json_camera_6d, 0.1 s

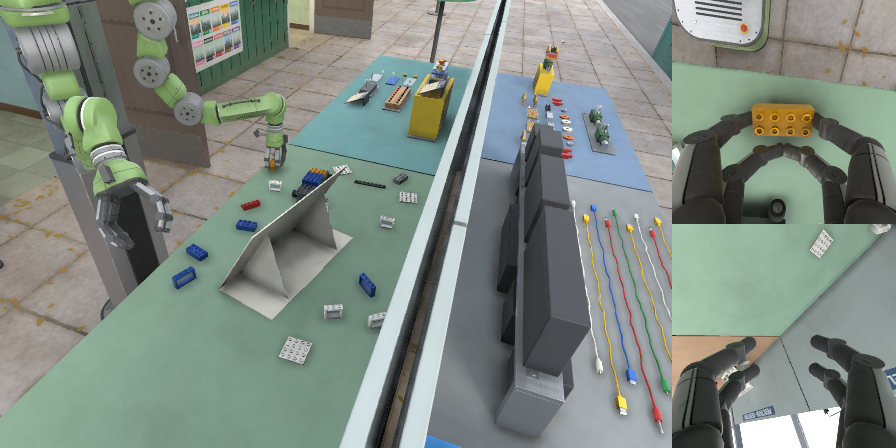R -374 19 805, 42 91 -5, 91 -42 5, 60, tips 18 -38 146, 18 38 147, -18 38 147, -18 -38 147. L -243 -247 1702, -5 79 61, 25 -58 77, 56, tips 18 34 146, 18 -38 146, -18 -5 139, -18 5 139. Base. Camera 880, 5 -79 -61
{"right": {"position": [-0.374, 0.019, 0.805], "rotation": [-0.025, 0.062, 0.998, 0.906, -0.420, 0.048], "gripper": 0.060, "thumb": [0.018, -0.038, 0.146], "index": [0.018, 0.038, 0.147], "middle": [-0.018, 0.038, 0.147], "ring": [-0.018, -0.038, 0.147]}, "left": {"position": [-0.243, -0.247, 1.702], "rotation": [-0.966, -0.194, 0.171, 0.253, -0.581, 0.773], "gripper": 0.056, "thumb": [0.018, 0.034, 0.146], "index": [0.018, -0.038, 0.146], "middle": [-0.018, -0.005, 0.139], "ring": [-0.018, 0.005, 0.139]}, "base": [0.000, 0.000, 0.000]}

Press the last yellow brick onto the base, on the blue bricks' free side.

{"right": {"position": [-0.374, 0.019, 0.805], "rotation": [-0.026, 0.061, 0.998, 0.907, -0.419, 0.049], "gripper": 0.060, "thumb": [0.018, -0.038, 0.147], "index": [0.018, 0.038, 0.147], "middle": [-0.018, 0.038, 0.147], "ring": [-0.018, -0.038, 0.147]}, "left": {"position": [-0.241, -0.269, 1.685], "rotation": [-0.966, -0.193, 0.171, 0.253, -0.582, 0.773], "gripper": 0.041, "thumb": [0.018, -0.005, 0.131], "index": [0.018, 0.017, 0.121], "middle": [-0.018, 0.015, 0.128], "ring": [-0.018, -0.015, 0.127]}, "base": [0.000, 0.000, 0.000]}
